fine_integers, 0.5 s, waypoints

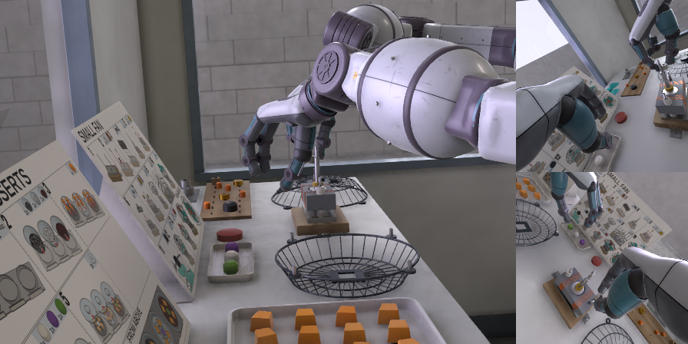R 673 -125 140, -2 -4 -100, 87 49 -4, 2, tips 21 41 153, 24 73 155, 9 55 81. L 744 98 147, 25 -24 -94, -69 64 -35, 40, tips 22 -28 153, 30 -88 154, 6 -88 154. Base. Camera 707 1263 386, 5 -98 -20, -100 -4 -5
67282,-12518,13965,15825,27083,-774,237,2134,4117,15322,2420,7271,15493,886,5517,8080,74360,9781,14695,-11810,27181,-4868,4021,2160,-2772,15328,2961,-8826,15442,606,-8841,15430,0,0,0

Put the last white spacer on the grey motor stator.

67038,-12330,13412,15861,27149,-852,0,2357,4700,15193,2513,6751,15381,886,5516,8066,74394,9712,14688,-11808,27180,-4861,3986,2176,-2768,15333,2962,-8761,15395,606,-8758,15447,1,-4,0
